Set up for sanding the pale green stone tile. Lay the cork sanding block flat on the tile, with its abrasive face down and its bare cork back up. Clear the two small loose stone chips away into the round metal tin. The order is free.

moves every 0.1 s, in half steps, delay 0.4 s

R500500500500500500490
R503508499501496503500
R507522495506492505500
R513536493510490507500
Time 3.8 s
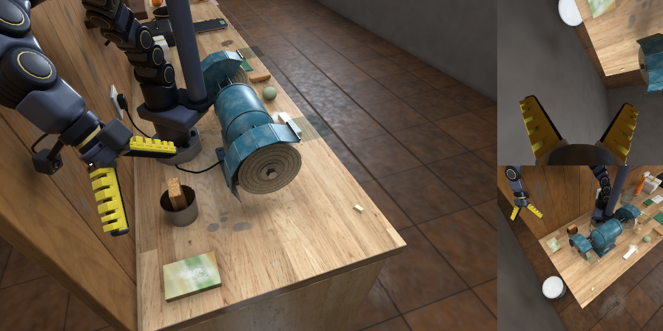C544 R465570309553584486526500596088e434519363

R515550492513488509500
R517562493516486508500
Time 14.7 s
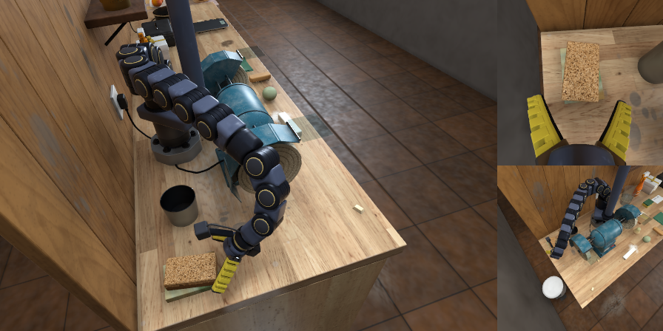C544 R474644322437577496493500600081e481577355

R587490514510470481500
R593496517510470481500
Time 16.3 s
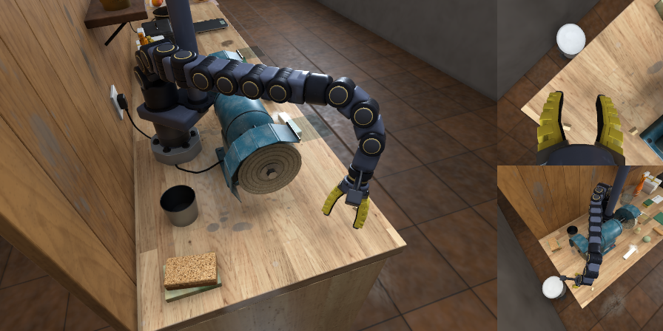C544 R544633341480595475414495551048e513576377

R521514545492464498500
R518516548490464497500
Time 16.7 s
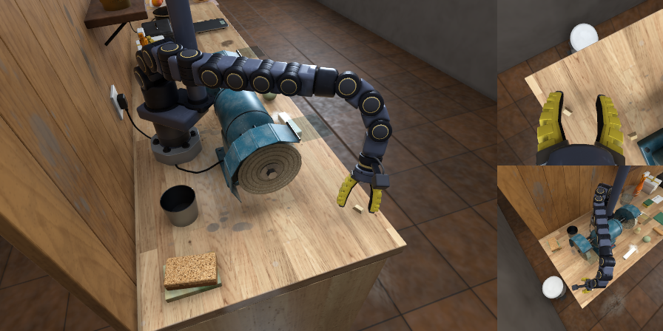C544 R554636351487593466403495525048e518577386

R507524538488468498500
R507524531486468497500
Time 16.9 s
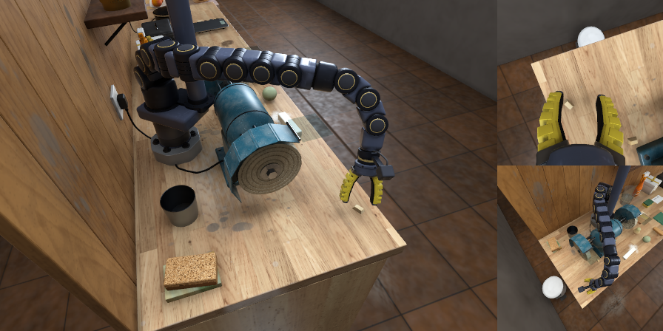C544 R556637356492592462401496511048e517574390

R505530521487472500500
R503530508491478500500
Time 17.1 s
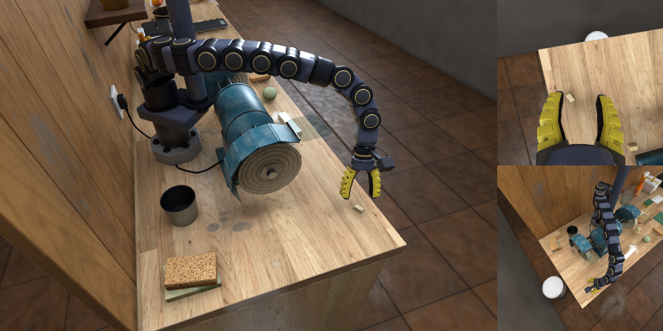C544 R558639360497591458400497501048e517572395

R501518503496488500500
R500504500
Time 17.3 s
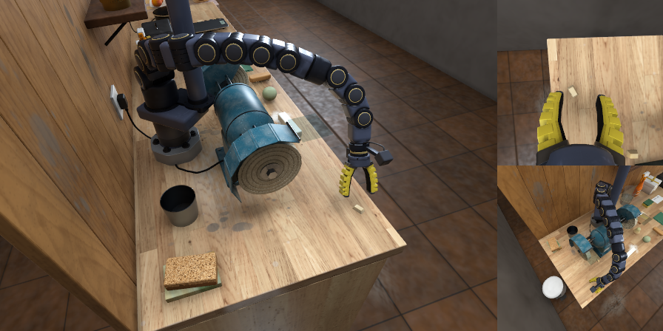C544 R559642366505588452401498485048e517572399

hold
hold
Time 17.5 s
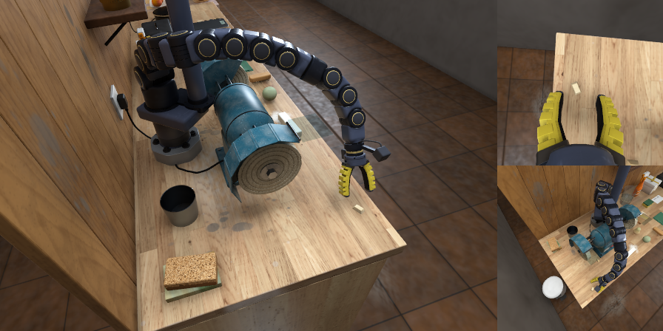C544 R559644368510586449403497477048e516573403

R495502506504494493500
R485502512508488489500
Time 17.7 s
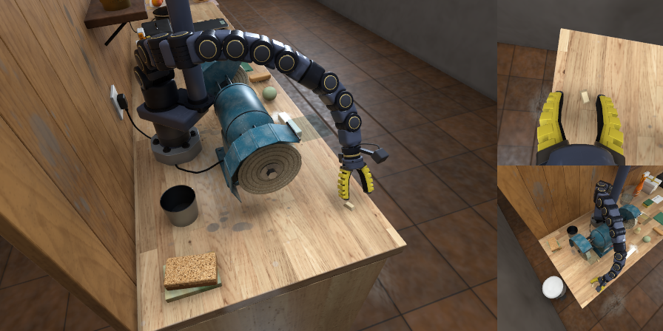C544 R559648369513584447405496470048e516575403

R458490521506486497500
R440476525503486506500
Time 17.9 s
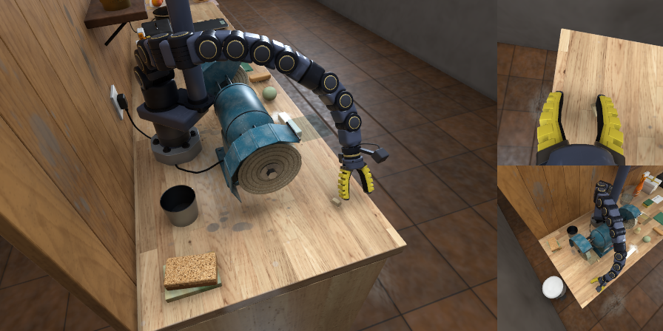C544 R560648369513584447405496470048e516575403

R448488513503488508500
R467510498503492506500
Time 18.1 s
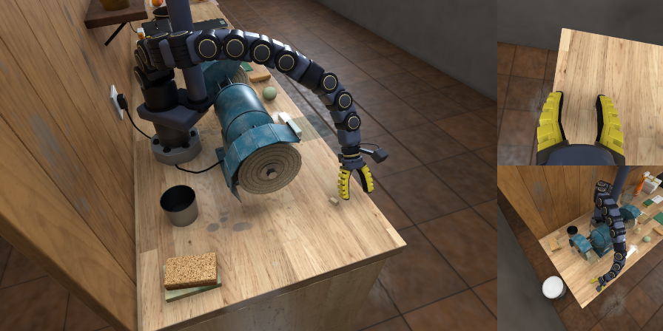C544 R560648369514584448405497469048e515574404

R484516496503496506500
hold
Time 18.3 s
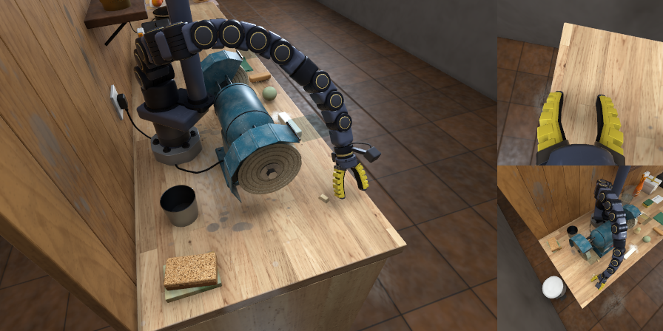C544 R555647372521585452407501462048e513569407

R500502500
hold
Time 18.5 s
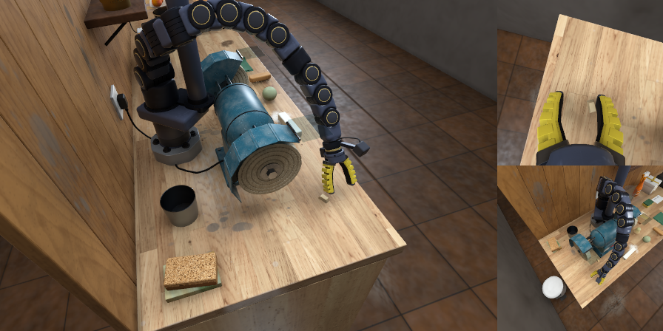C544 R549645373521586454409499458048e512565412

R497502501500502500500
R491506504502506501500
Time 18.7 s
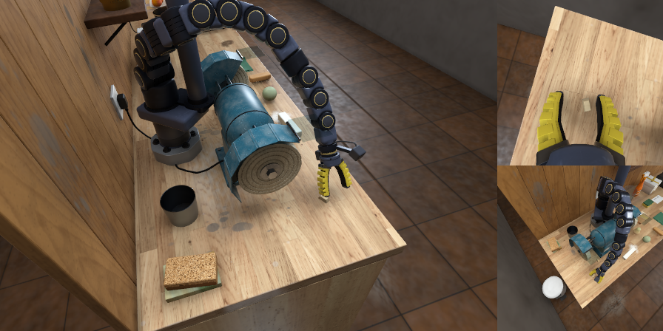C544 R547647373520587455410498456048e512565411

R482512509504512505500
R477520510507516508500
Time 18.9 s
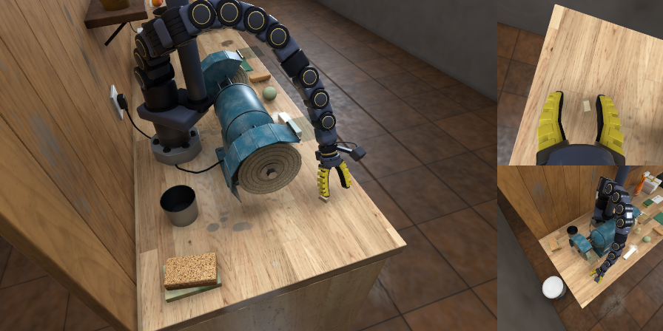C544 R547647373519587455410497456048e512565411

R475528509507518508500
R482528504504514505500
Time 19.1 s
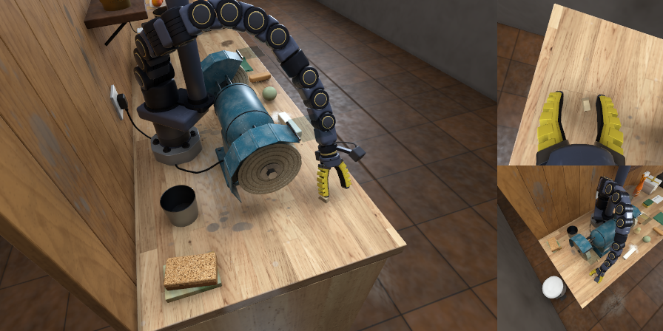C544 R547647373519587455410497457048e512566411

R492524498
R497518496500502500500
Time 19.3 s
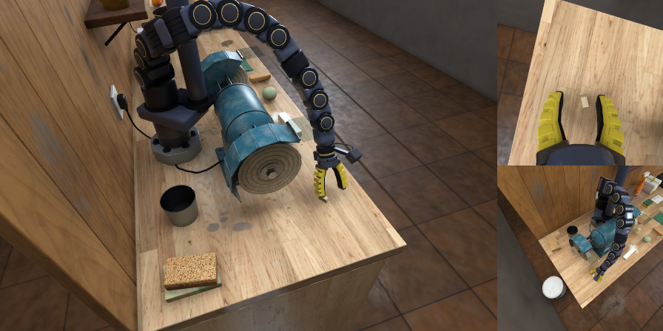C544 R545649374514589456408496462048e512566411

R500514496
R501508498
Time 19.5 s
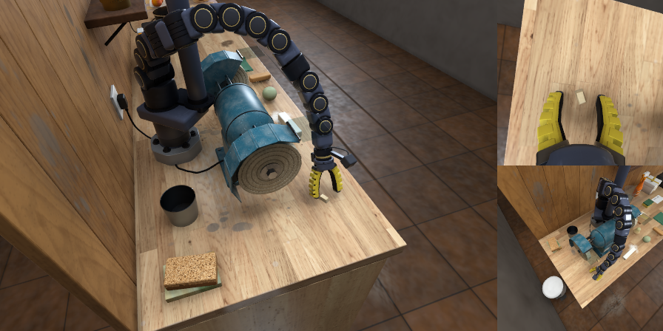C544 R542652375510590457406495467048e512568410

R499504497499500502460
hold
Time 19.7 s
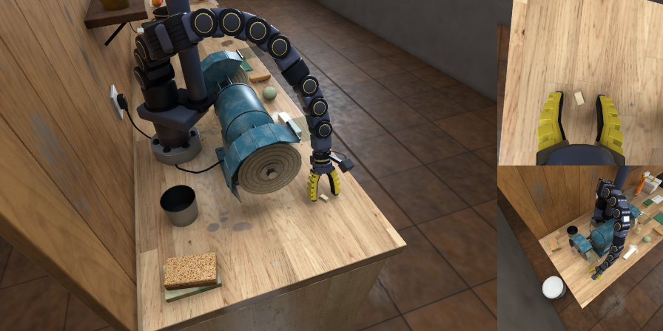C544 R541655374508590458405494469048e512570409

hold
R493506496501502503500
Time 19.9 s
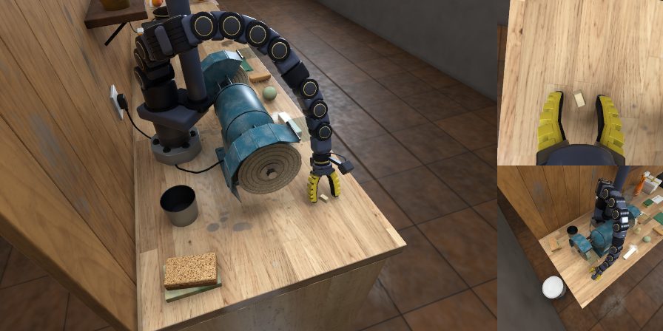C544 R542656374508590458405494469048e512571408

hold
hold
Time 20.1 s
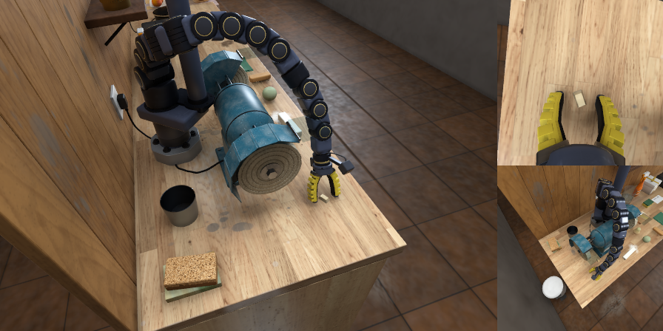C544 R542656374509590458405495469042e512571408

R498504499500500500497
R500498500
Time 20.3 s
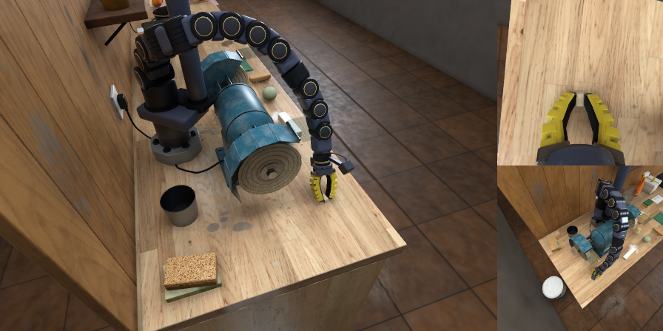C544 R542656374508590458405494469012e512571408

R502490501
R508482502
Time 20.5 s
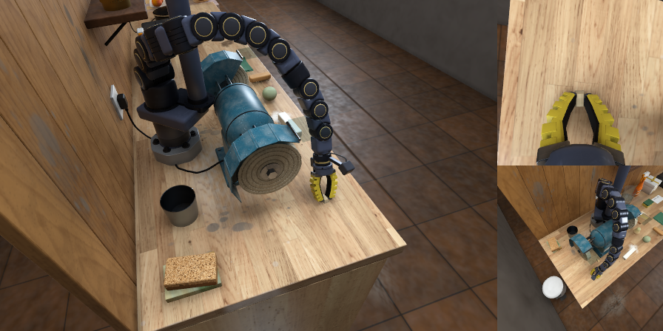C544 R542656374508590458405494470012e512571408

R510474503
R512470504
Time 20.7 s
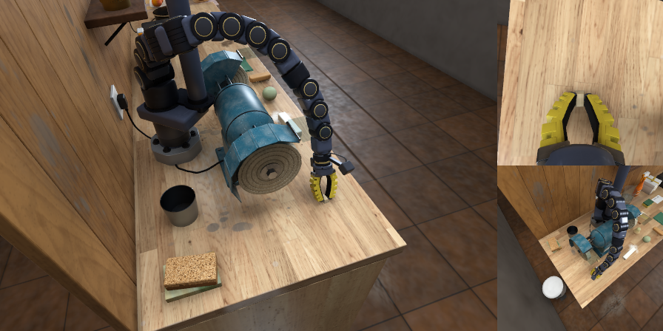C544 R542656374508590458405494469012e512571408

R512470504
R508480502
